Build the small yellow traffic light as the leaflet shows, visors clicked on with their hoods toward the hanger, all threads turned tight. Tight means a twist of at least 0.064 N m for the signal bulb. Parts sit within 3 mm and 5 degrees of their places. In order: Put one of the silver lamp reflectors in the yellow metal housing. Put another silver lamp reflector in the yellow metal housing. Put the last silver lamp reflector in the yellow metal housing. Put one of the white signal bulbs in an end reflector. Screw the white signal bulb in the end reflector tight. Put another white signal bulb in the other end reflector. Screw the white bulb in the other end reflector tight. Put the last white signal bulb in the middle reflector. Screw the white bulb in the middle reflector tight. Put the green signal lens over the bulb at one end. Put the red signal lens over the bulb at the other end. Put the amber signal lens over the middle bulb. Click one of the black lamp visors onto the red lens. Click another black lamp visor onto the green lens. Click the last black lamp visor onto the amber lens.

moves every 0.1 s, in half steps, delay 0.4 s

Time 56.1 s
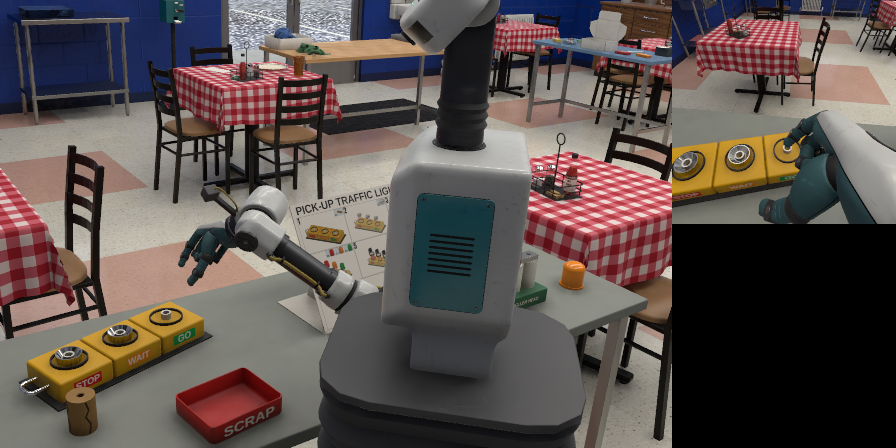C522 R434660583447582478461500592046t515505624i515588625m506544574r490540566l479539560e535664550

B471473491
B469472491
B467470490
B465469490
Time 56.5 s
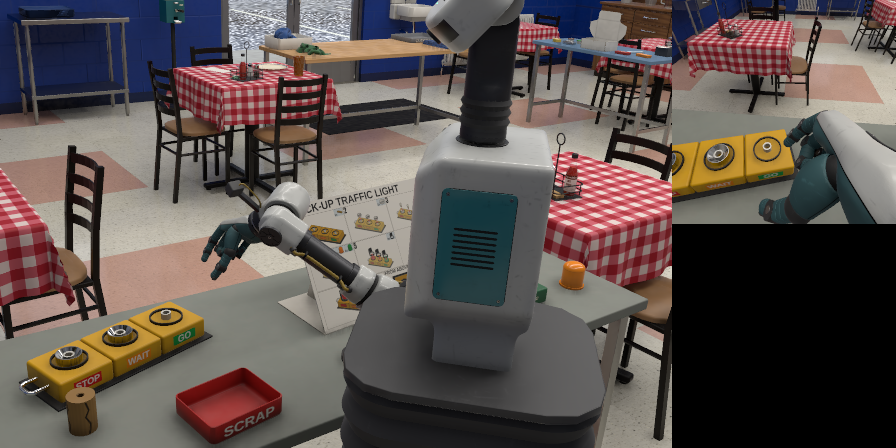C522 R445660591447582479462500593046t515505624i515588625m506544574r490540566l479539560e546663556

B464468489
B465468489
B465468489
B466469490
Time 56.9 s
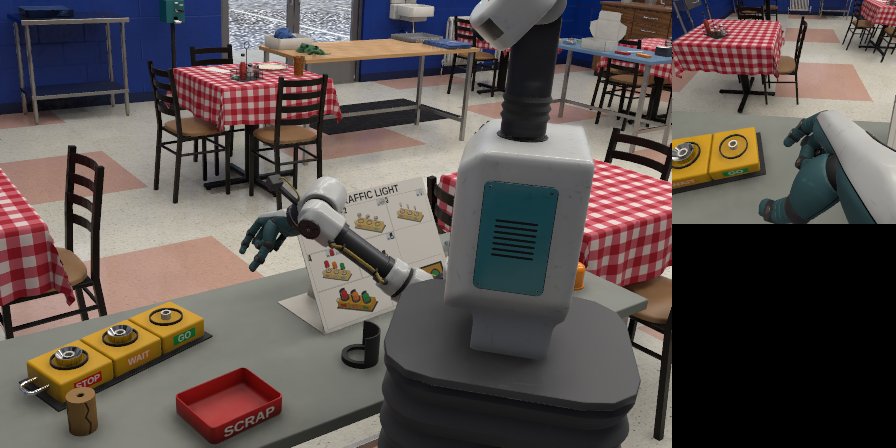C522 R466660604446582480465500594046t515505624i515588625m506544574r490540566l479539560e568664567

B468471491
B469472491
B472475491
B475477492
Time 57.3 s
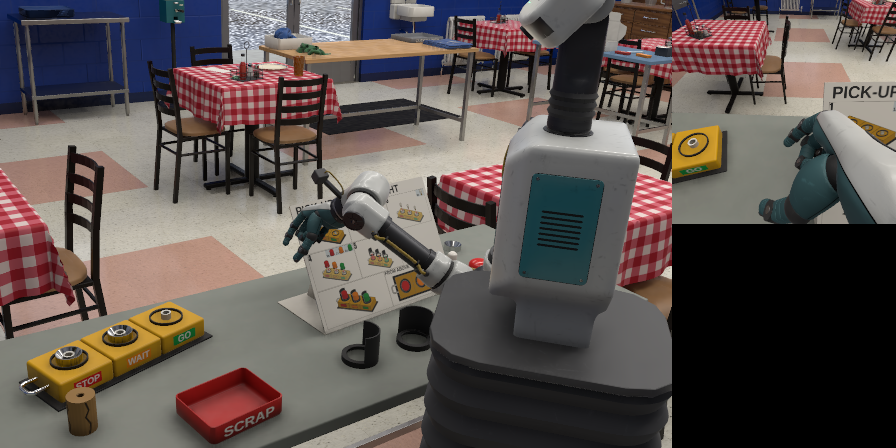C522 R486660616446582482468500595046t515505624i515588625m506544574r490540566l479539560e584664575

B478480493
B482483495
B486487496
B490491497
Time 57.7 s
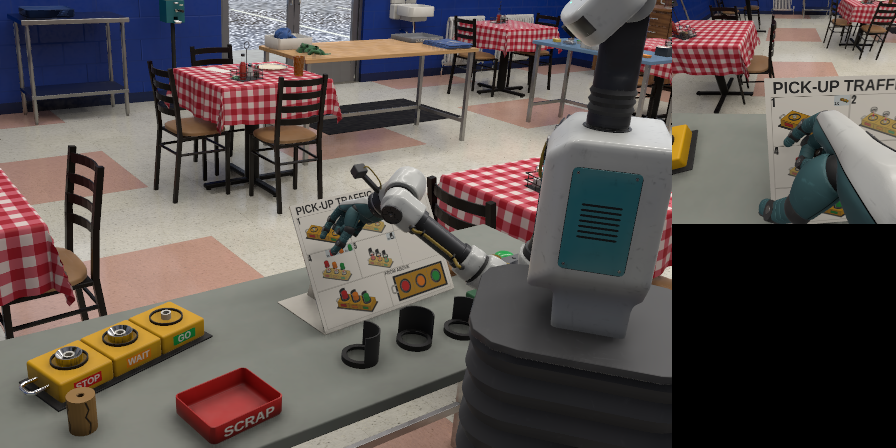C522 R505660626445582483471500596046t515505624i515588625m506544574r490540566l479539560e601664582

B495495498
B498498499
B498497499
B496492498
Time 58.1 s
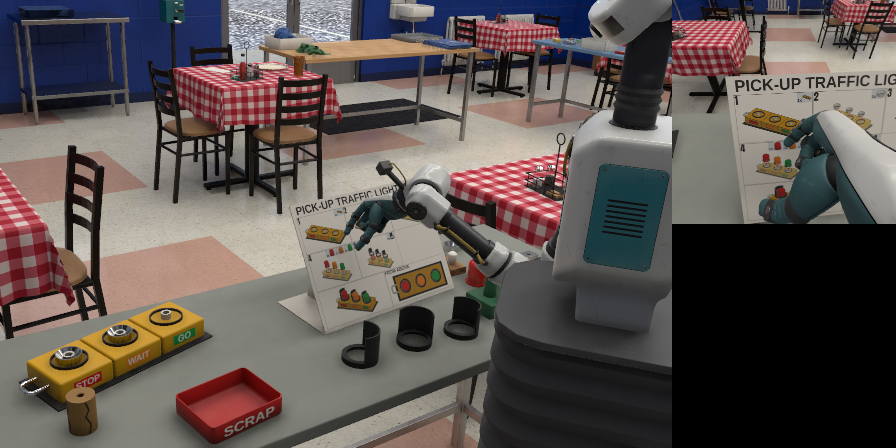C522 R517660633445582484472500596046t515505624i515588625m506544574r490540566l479539560e612664587

R502498502 B494486497
B491482496
B489478495
B486473493
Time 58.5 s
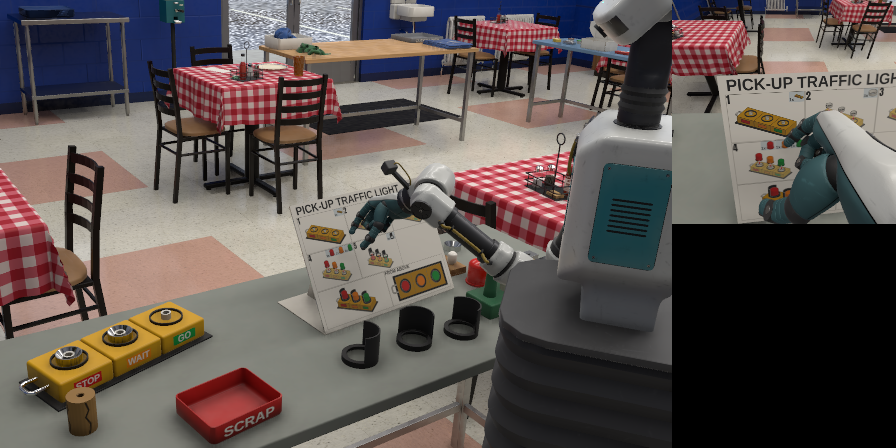C522 R519660634445582485473500596046t515505624i515588625m506544574r490540566l479539560e616664589

B485470492
B483466493
B482462495
B480460492
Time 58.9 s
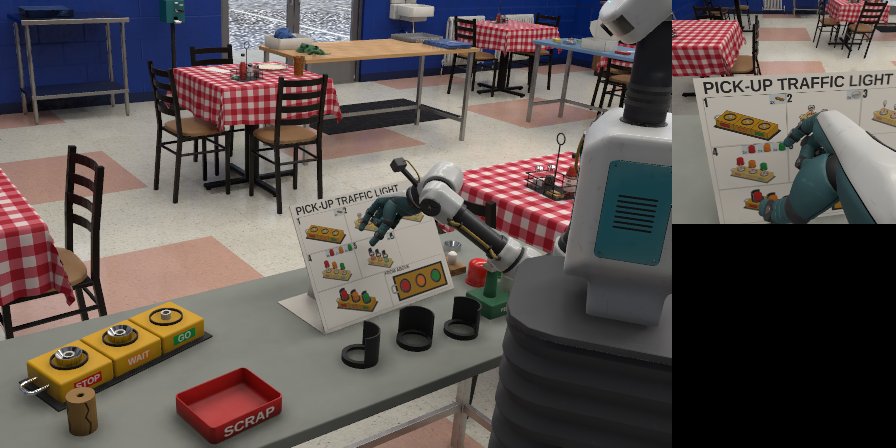C522 R526660641445582485474500597046t515505624i515588625m506544574r490540566l479539560e622663595

B479461489
B479461488
B480461488
B481461489
